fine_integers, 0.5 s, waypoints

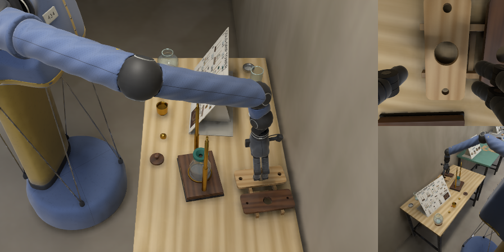R 960 -206 106, 6 3 -100, 31 -95 -1, 88, tips 0 -56 176, 15 55 178, -15 54 178. Base. Camera 915 -1193 1421, -14 64 -75, 97 22 1
96010,-20575,10612,-30812,-4957,-1062,8821,0,-5622,17621,1517,5452,17774,-1517,5446,17760,0,0,0

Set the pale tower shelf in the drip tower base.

97598,-21177,8373,-30705,-5772,-932,8862,0,-5657,17621,1517,5499,17762,-1517,5488,17760,1,0,-1
